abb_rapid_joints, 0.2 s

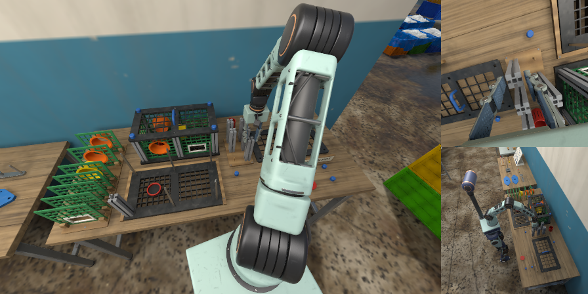R joints 36 42 12 98 -12 42 -7, 492 -235 188, -1 0 -100, 19 98 0, 44. Torso joints 446. Base. Head -20 50. Camera -8 108 818, 60 -22 -77, -34 -94 0
MoveAbsJ [36.1,41.9,12.4,97.5,-12.4,42.3,-6.7], vmax, fine, tool0;
g_MoveTo 44.4;
Set_torso [445.7];
Set_base [0.0,0.0,0.0];
Set_head [-20.0,50.1];

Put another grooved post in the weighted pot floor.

MoveAbsJ [35.8,43.3,12.0,97.7,-12.7,40.6,-6.5], vmax, fine, tool0;
Set_base [-0.2,0.1,0.0];
